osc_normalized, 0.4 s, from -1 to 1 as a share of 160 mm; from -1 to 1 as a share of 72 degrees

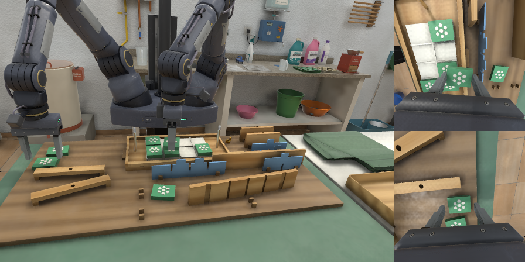R 437 -385 52, 0 0 -100, -1 -100 0, 70. L 468 -20 101, 0 0 -100, 99 -17 0, 59. Base. Camera 1114 -108 452, -87 22 -43, 21 98 7

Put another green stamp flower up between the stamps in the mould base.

[-0.001, 0.002, 0.001, 0.000, 0.000, 0.000, -0.26, -0.187, 0.292, -0.145, -0.002, -0.004, 0.108, 0.11, 0.000, 0.000, 0.000]
